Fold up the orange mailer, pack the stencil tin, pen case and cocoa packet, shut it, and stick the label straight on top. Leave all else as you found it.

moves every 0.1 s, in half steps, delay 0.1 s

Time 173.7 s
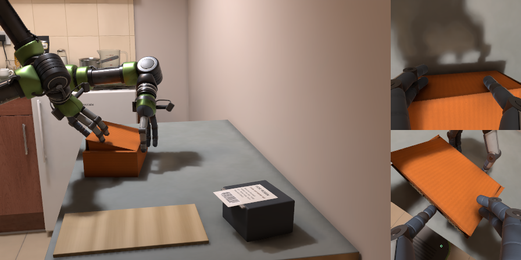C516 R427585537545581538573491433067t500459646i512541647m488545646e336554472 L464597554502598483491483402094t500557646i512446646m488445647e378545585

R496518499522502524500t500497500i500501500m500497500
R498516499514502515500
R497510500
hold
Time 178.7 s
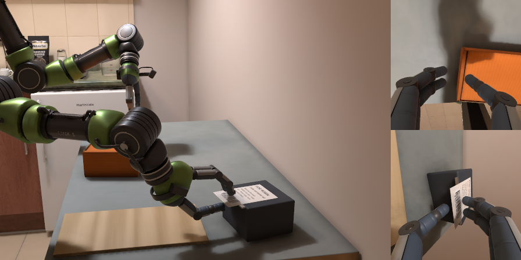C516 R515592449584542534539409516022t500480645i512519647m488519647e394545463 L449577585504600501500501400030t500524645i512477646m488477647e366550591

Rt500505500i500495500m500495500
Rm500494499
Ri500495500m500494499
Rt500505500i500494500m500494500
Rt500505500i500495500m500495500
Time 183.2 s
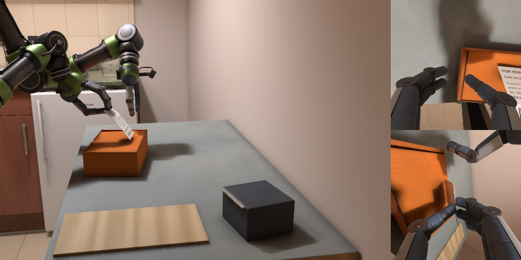C516 R434568553583556500556417500000t500493644i512506646m488506646e356556485 L449577585504600501500501400030t500524645i512477646m488477647e366550592

hold
R501516498500498503500t500507497i500492496m500492497 L499502467
R502534497500496503500t500513493i500487493m500487494 L502506432
R502546497500496507500t500517491i500484491m500485492 L504510406
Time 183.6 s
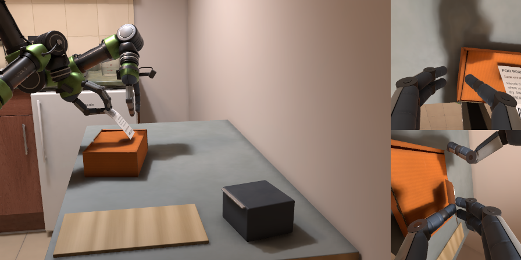C516 R434569553583556500556417500000t500493644i512506646m488506646e356556484 L449577583504600501500501400030t500524645i512477646m488477647e366550590

R498548496500498510500i500484492 L506510398
R490548497m500485492 L505510395
R480552497500500507500 L504512396
R476550499m500485493 L504522404
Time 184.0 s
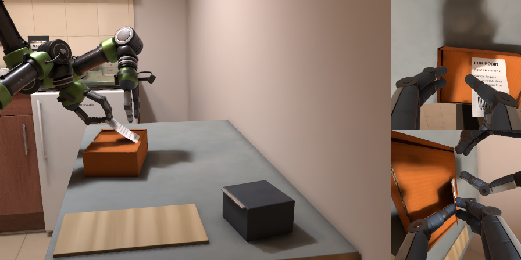C516 R433578552580560501560420501000t500494644i512506646m488506646e355556482 L450579566504600502500502400030t500524645i512477646m488477647e366550585

R476546499 L501536414
R483532500 L501540441
L499540467
L498536489
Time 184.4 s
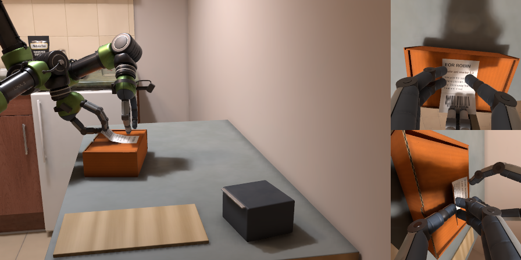C516 R430585552579561501561421501000t500494644i512505646m488506646e353556480 L451584553504600502500502400030t500524645i512477646m488477647e366550582

L498532499
L497526500
Rt500512494i500489494m500488494 L497520500
R498500499t500504498i500496498m500496498 L494518501
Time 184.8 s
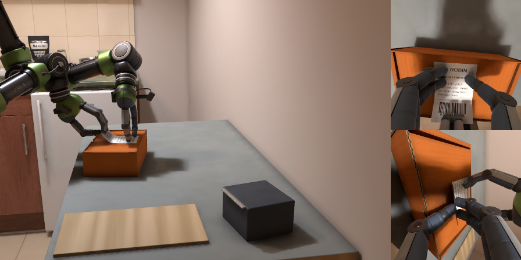C516 R430585552579561501561421501000t500494644i512506646m488506646e353556480 L451589553504600501500501400030t500524645i512477646m488476646e365550582

R501502498t500499500i500501500m500501500 L489518502
R503502500t500498500i500502500m500502500 L479518502
R503500500t500497500i500503500m500503500 L466518502t500501501m500501501
Rt500496500i500504500m500504500 L454518501t500499500i500501500m500501500
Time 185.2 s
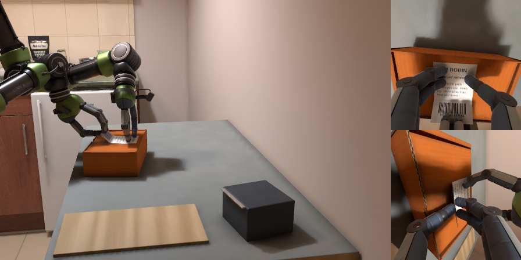C516 R430586552579561501561421501000t500492644i512507646m488507646e353556480 L450589552505600501500501400029t500523645i512477646m488477646e363551583

Rt500489500i500510500m500510500 L449520502t500496499i500504499m500503500
Rt500487501 L454522501t500494499i500506499m500503500
R497496500t500488501i500507501 L462524502t500496499i500504499
R490496500t500491501 Lt500500501i500500501m500500501
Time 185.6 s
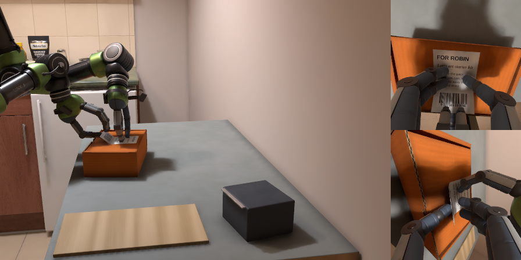C516 R430586552579561501561421501017t500481645i512515646m488516646e353556480 L444590552505600501500501400019t500518643i512482645m488482645e357553583

R481494499m500502501 L482522501t500503501i500498501
R466492500t500498500i500501500 Lt500505502i500496501m500497502
R451490499t500501500 L489520502i500496502m500496502
R434490499t500503500 Li500495502
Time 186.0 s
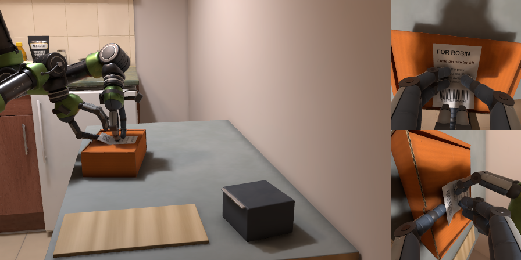C516 R428585552580560501560420501027t500474646i512518647m488518647e352556479 L441590552504600501500501400016t500517642i512483644m488483644e356553583

R421488497t500497499i500507500m500506500 L499520502t500506503m500495502
R424482489501500496500t500489499i500515500m500515499 L490518503
R432478478500502490500t500481499i500523500m500522499 L479516502i500495502
R444474464499504487500t500484500i500520500m500520500 L463516503
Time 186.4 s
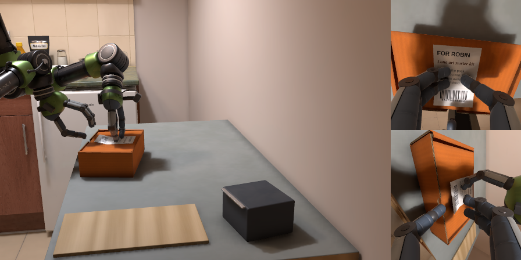C516 R416583551580560501560420501040t500469646i512526647m488526647e350556472 L441590552505600501500501400016t500516642i512483644m488483644e355553584

R453470453501504486500 L449514502i500495502
R463470443501502488500 L442516502t500506502m500495502
R467468436501500488500 L443516500
R472470433500500490500 L456514500t500505502
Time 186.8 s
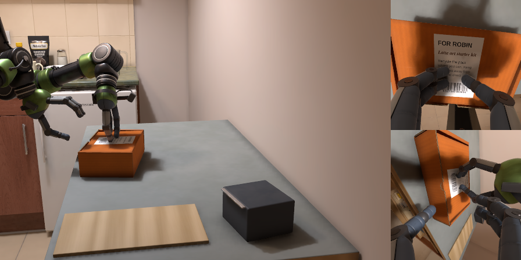C516 R408578544584554500554416500069t500456646i512542647m488542647e348554462 L435590553505600501500501400021t500519643i512480645m488481645e348555584

R474470431500500490500 L470510500
R476470431500500490500 L482494501
R477472433500500490500 L486474505
R483480453 L489442512t500508501i500493501m500493501
